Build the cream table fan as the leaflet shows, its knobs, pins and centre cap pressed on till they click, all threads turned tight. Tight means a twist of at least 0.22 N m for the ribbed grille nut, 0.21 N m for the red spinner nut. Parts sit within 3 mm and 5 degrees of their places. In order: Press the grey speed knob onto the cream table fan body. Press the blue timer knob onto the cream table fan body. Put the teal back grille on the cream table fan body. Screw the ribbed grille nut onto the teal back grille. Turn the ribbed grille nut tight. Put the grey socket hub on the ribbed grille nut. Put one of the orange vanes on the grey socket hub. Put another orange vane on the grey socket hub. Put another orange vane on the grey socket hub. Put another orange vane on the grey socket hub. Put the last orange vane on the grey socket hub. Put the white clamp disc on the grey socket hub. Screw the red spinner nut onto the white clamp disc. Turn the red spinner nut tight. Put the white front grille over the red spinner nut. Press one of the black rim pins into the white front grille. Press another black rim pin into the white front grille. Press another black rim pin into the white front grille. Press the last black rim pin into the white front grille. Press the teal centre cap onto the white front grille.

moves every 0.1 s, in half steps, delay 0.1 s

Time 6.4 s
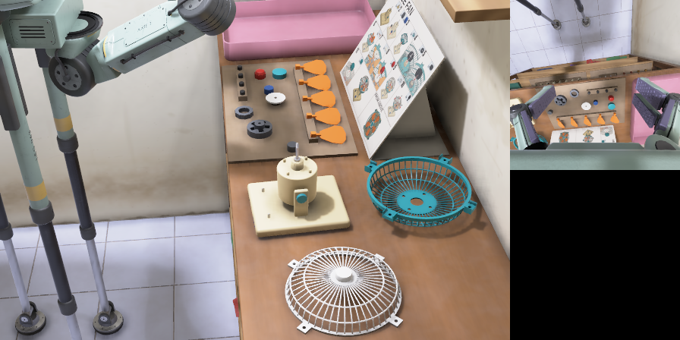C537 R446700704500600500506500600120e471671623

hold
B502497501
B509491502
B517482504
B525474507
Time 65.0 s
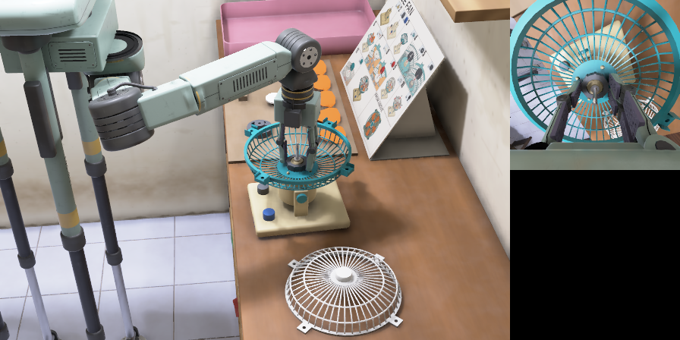C537 R516736580500600500588500452045e438683535

R500500500500610500500e500498500
R500500500500610500500e504504500
R500500500500610500500e500498502
R500500500500608500500e500506498
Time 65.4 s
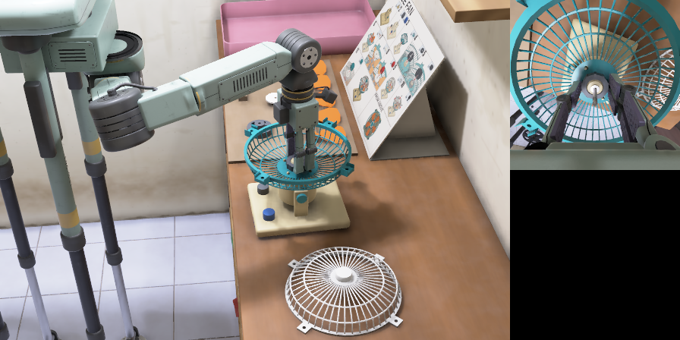C537 R517736580500600500524500403045e438683535

R500500500500608500500
R500500500500608500500e500494502
R500500500500612500500e500500500
R500500500500608500500e502504500
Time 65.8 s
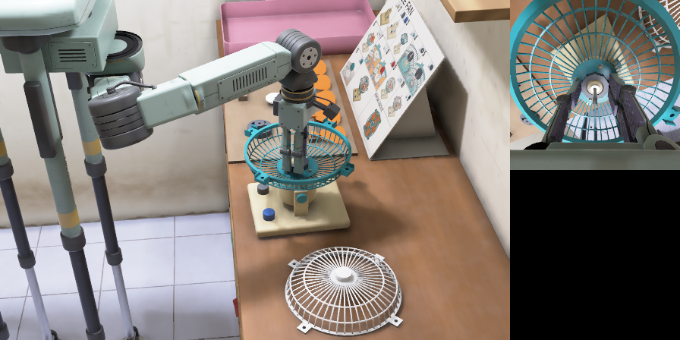C537 R517736580500600500444500417045e438682535

R500500500500608500500e500498500
R500500500500610500500e502500500
R500500500500604500500e500500500
R500500500500578500500
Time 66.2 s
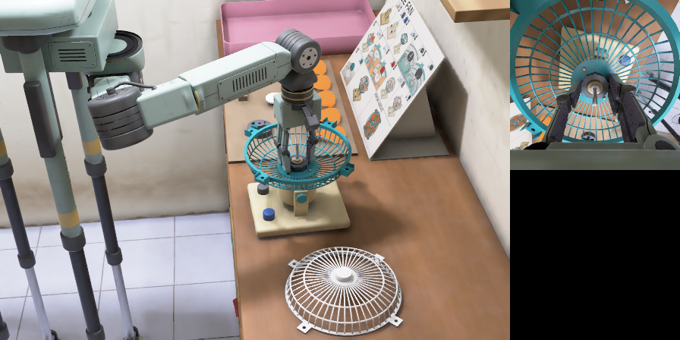C537 R516736579500600500401500483045e438683535

R500500502500554500500e502506498
R500500502500542500500e508522494
R500500500500536500500
R500500500500522500500
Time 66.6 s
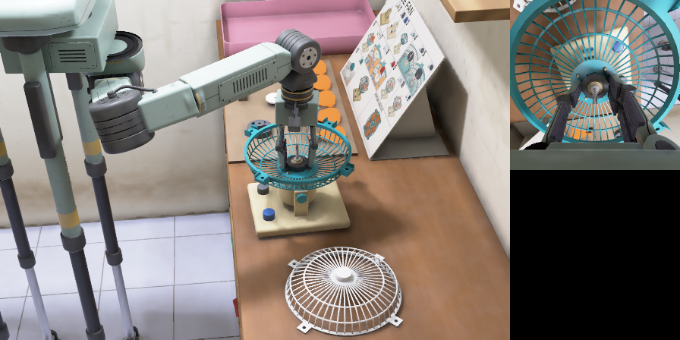C537 R516736579500600500402500518045e438684535

hold
hold
R500500500500504500510
hold
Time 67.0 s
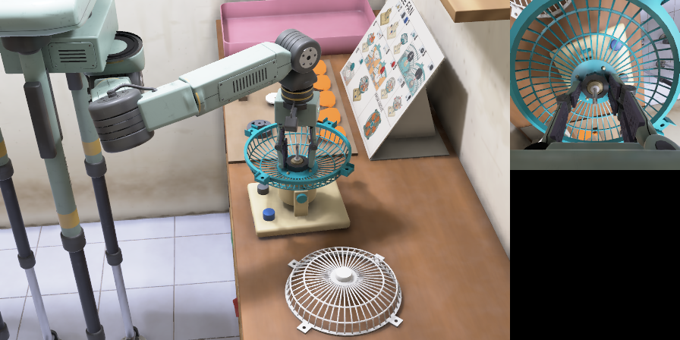C537 R516736580500600500402500521047e438683535

hold
hold
hold
hold
R496476512500496500500
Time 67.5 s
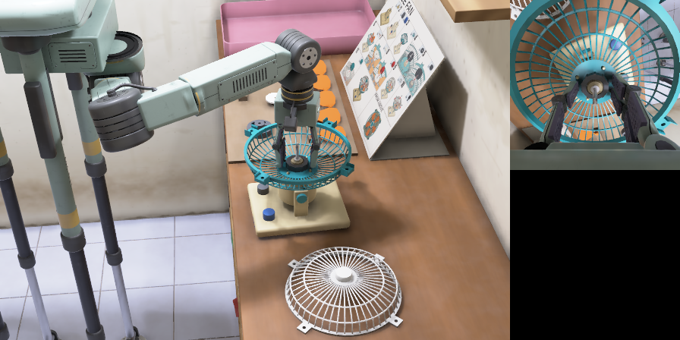C537 R516736579500600500402500522056e438683535

R492450528500490500518
R486432554500484500500
R480426578500476500500
R472448600500470502500e538474522
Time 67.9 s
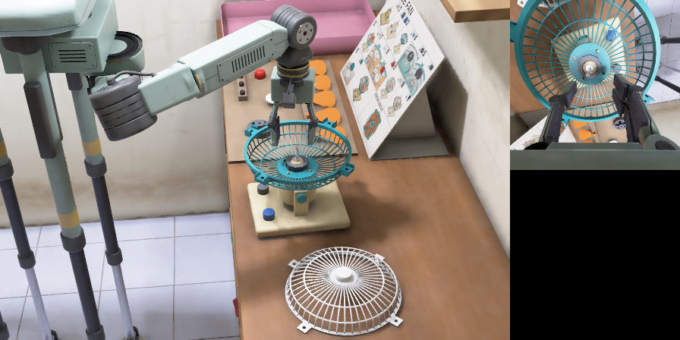C537 R513723591501600500400501510068e441676539

R468478616500464502500
R466510624502462500500e564502522
R466534622502462500500e584530520
R470554614502466502500e588532526
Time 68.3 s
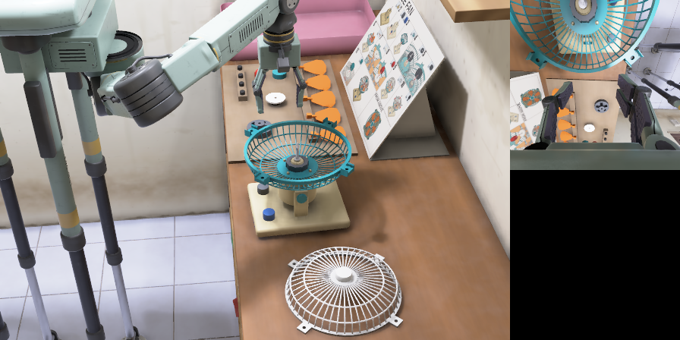C537 R506723616501600499402500482073e455677544

R470570610502466502500e584520538
R470582606502468500500e580516546
R472588600502470500500e582520550
R476592590502472500500e580524556
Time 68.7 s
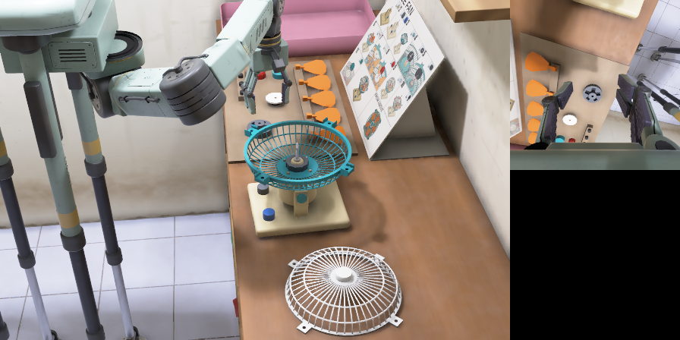C537 R500740639500600499409499459073e473680553

R478590580502476500500e572526556
R482572560502482500500
R490550538502488500500
R496526518
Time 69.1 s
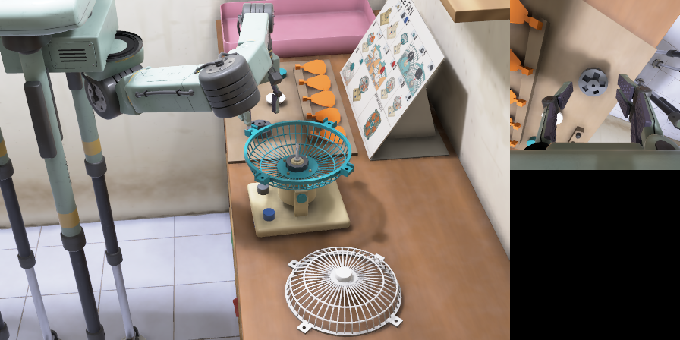C537 R496756653500600499415499447074e486685564

R498508506
hold
R500500500
R500504500
R500516500
